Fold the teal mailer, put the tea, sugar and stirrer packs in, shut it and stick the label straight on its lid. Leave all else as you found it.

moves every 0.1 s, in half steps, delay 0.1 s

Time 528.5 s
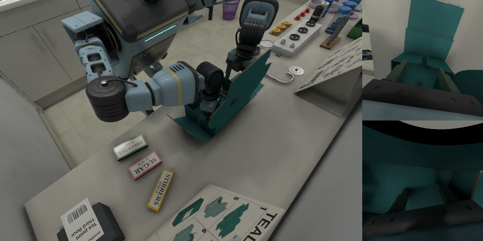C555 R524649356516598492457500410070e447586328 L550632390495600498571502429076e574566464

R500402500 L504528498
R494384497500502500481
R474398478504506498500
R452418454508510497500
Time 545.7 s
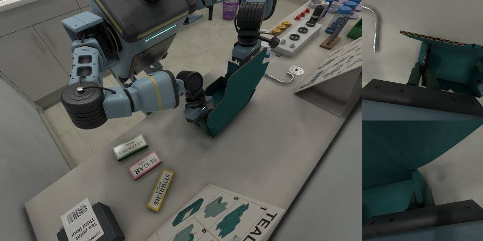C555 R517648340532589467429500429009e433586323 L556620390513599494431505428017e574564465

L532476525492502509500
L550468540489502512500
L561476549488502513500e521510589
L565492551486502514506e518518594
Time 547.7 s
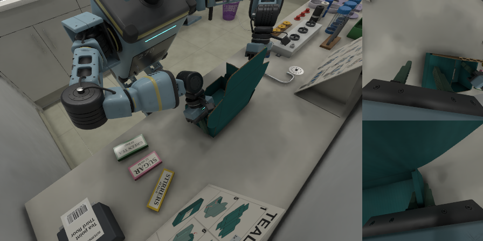C555 R517648340532589467429500429009e433586323 L564625389501591459427473437055e581575486

L461510460506492476500
L474520470508492477495
L490522476508492477500
L501528484507492479500
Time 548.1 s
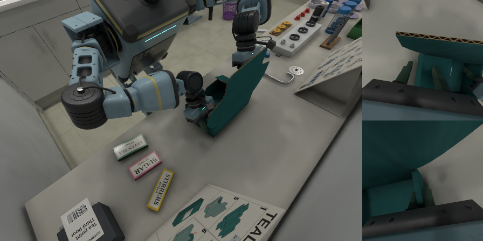C555 R517648340532589467429500429009e433586323 L558627383520591464427489432050e578570472

L505532486504492479500
L502540486502492480495
L494548483501494487500
L493554485501498493500
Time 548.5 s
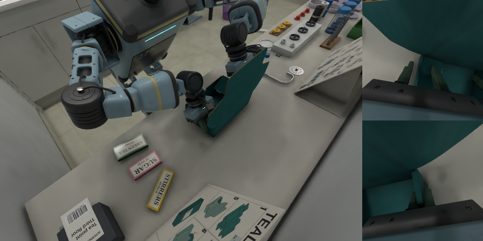C555 R517648340532589467429500429009e433586323 L557634380534588466430500428046e575571464

L496554490
L501546499500500500494
L509532505e504510504
L513522510501500501488
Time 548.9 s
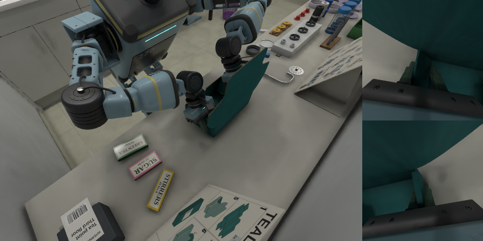C555 R517648340532589467429500429009e433586323 L557643379536587466430501428040e575575461

L514512508
L513506507
hold
hold
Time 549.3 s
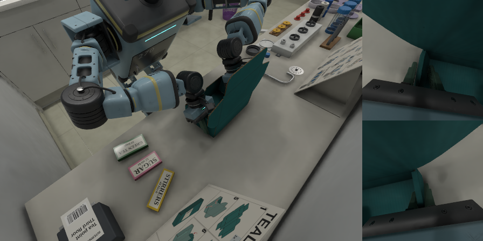C555 R517648340533589467429500429009e433585323 L558644380535587466430500429030e576576463

L509502503501498499470
hold
hold
hold
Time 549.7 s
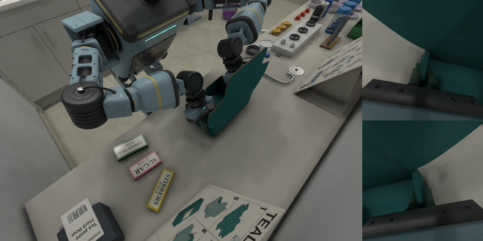C555 R517648340533589467429500429009e433586323 L559644381535587466431500428012e576576463

hold
hold
L501500493
hold
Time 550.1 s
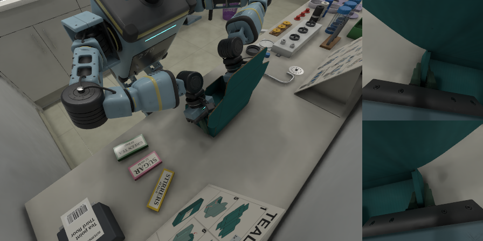C555 R517648340533589467429500429009e433586323 L559644382535587467431500428010e576576464

hold
hold
L498500493
hold
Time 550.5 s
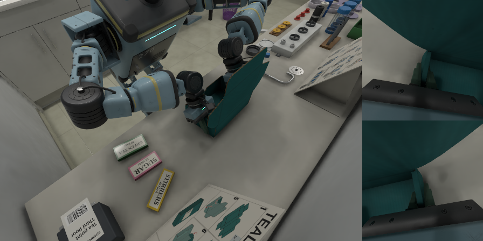C555 R517648340533589467429500429009e433586323 L559644381535587467431501428009e576576464

hold
hold
hold
hold
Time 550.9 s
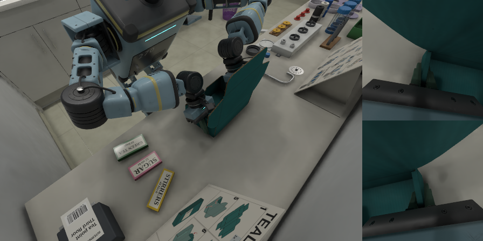C555 R517648340533589467429500429009e433586323 L559644381536587467431501428009e576575463

L503502497
L506502500500500500508
L506504500
L506506500
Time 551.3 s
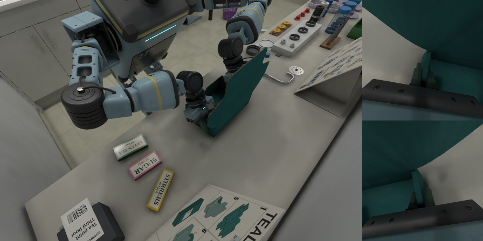C555 R517648340533589467429500429009e433586323 L559644381535587466430501428009e576576464

L506512500
L506520500
L504530501
L506536503503500500500
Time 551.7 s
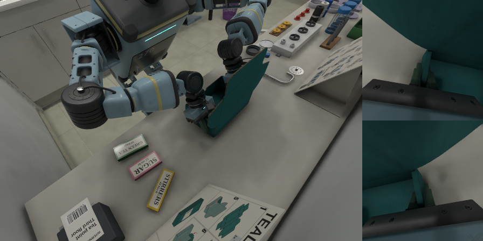C555 R517648340533589467429500429009e433586323 L559646381536587466431501428009e577577464

L506540503506500500500
L507544504
L509544503503500497500
L509542503501500496510
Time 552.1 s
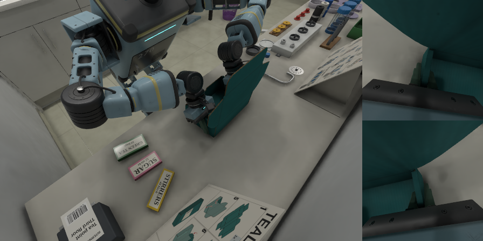C555 R517648340533589467429500429009e433586323 L559648382535588468430501428010e577578463

L510542501500500494504
L510542501
L510542501500500492500
L511540503
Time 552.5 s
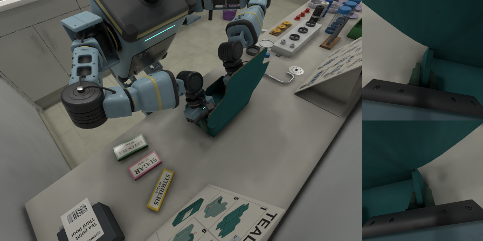C555 R517648340533589467429500429009e433586323 L559648382535589469430503428014e576578463

L513540501500500492500
hold
L511540500
hold
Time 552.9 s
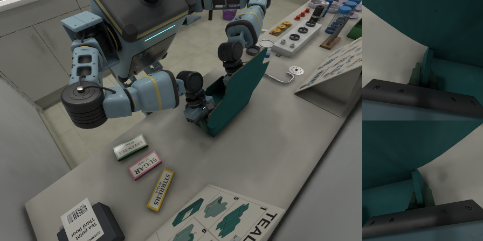C555 R517648340533589467429500429009e433586323 L559648382535589471430504428014e576578462

hold
hold
R503516494493500496521 L511518500497500492516
R501498496 L510498501
R496480499 L506480503
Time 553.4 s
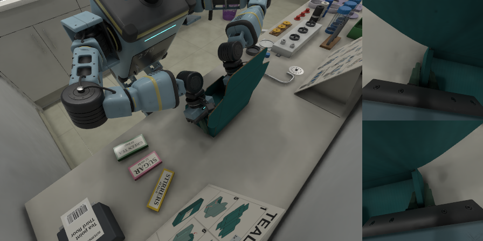C555 R517648340532589467429499429019e433585323 L559648382535589471430505429026e576577462

R490458507496500496500 L499462507496500496500
R479430522501500501500 L482436519500500500500e496458516
R465414533509500508500e486446503 L470420529506500506500e495448520
R454406542514502514500 L461414541510498512500e494448524
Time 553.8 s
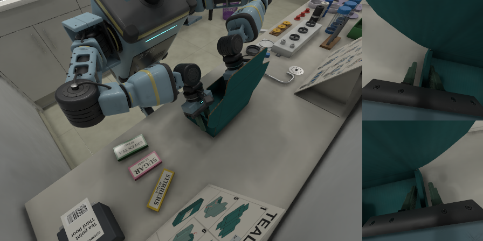C555 R514637343532589467429499429030e430578323 L557638385536589471430505428030e576569466

R446408545519510515508 L460416553515496517500
R433438530523532508500 L468430574515490519500
R425470506526554502510 L480446594513484524509
R420496482527566498500 L493462606510478524500
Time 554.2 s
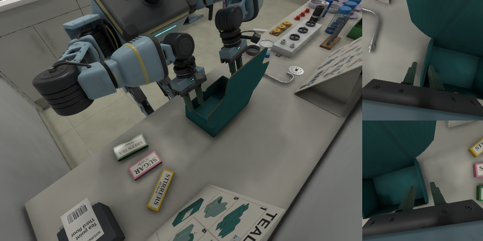C555 R501621350522595476419505442045e422571323 L550621399526595481434503425032e576562477

R417506468525572497508e418512491 L501474612509474522505
R416512461524574498500e408516492 L501478615510472521500
R418510461521572498508e412514499 L501478615512472522504
R418512461520572500500 L504478612513472521500e502536593
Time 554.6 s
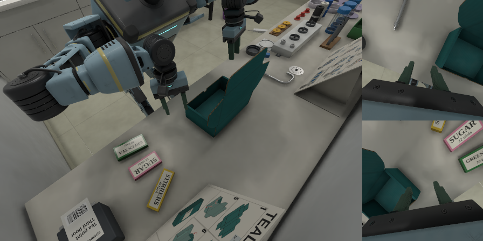C555 R484622343515598485401514492061e403574321 L550615422513599490449499414048e578564499

R418512461518574501508 L505480605513474518500e499542588
R418512461516574504500 L504484589510478515500e491528577
R418510461514574505508 L500486569509484511500
R418510461514572505500 L501492540507492507500
